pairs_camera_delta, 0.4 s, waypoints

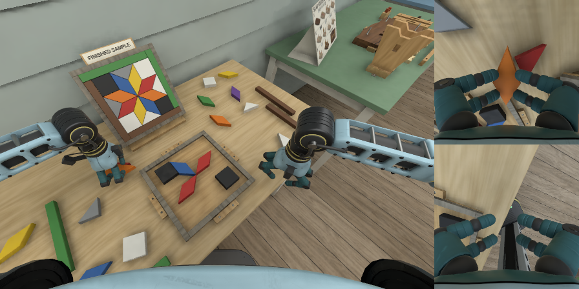R 187 96 534, -1 57 82, 89 38 -25, 28, tips 19 -22 109, 19 22 109, -19 22 109, -19 -22 109. L -316 86 579, -2 57 82, -30 -79 54, 21, tips 19 19 109, 19 -18 109, -19 -18 109, -19 18 109. Base. Head 0 55. Camera 567, 0 -57 -82

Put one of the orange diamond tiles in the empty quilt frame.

R: position x=+127 y=-6 z=+3 rotation rx=-0.1 ry=+0.5 rz=-0.3 thumb thumb_x=+0 thumb_y=+0 thumb_z=+0 index index_x=+0 index_y=+0 index_z=+0 middle middle_x=+0 middle_y=+0 middle_z=+0 ring ring_x=+0 ring_y=+0 ring_z=+0 | L: position x=+146 y=+16 z=-9 rotation rx=-0.2 ry=+0.4 rz=-0.3 grip=-15 thumb thumb_x=+0 thumb_y=-4 thumb_z=-2 index index_x=+0 index_y=+6 index_z=-3 middle middle_x=+0 middle_y=+6 middle_z=-3 ring ring_x=+0 ring_y=-6 ring_z=-3 | base forward=+0 left=+0 turn_left=+0.0
